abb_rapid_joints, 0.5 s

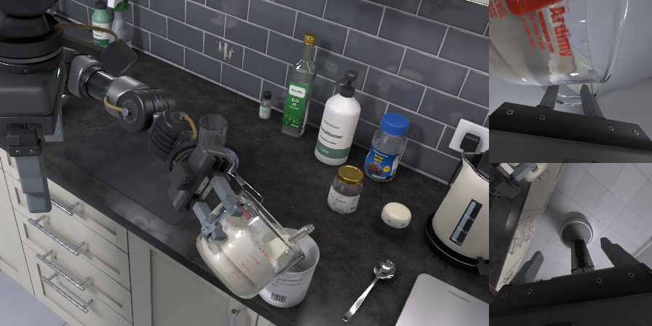R joints 159 -2 -122 103 -34 59 -154, 388 7 1340, 0 0 -100, 0 -100 0, 110. L joints 64 45 -73 100 -12 17 7, 605 83 1162, 30 -95 -8, 46 7 88, 40. Torso joints 831. Camera 488 -435 1679, 20 77 -61, 98 -18 10
T_ROB_R: MoveAbsJ [158.8,-2.3,-122.3,103.2,-33.6,58.9,-153.6], vmax, fine, tool0;
T_ROB_R: g_MoveTo 110.0;
T_ROB_L: MoveAbsJ [64.3,45.4,-73.3,100.3,-12.3,17.3,7.1], vmax, fine, tool0;
T_ROB_L: g_MoveTo 39.8;
Set_torso [831.1];

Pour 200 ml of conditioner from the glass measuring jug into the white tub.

T_ROB_R: MoveAbsJ [158.9,-2.2,-122.2,103.4,-33.6,58.7,-153.4], vmax, fine, tool0;
T_ROB_L: MoveAbsJ [66.1,43.4,-68.6,92.2,-16.1,24.9,23.7], vmax, fine, tool0;
T_ROB_L: g_MoveTo 79.6;
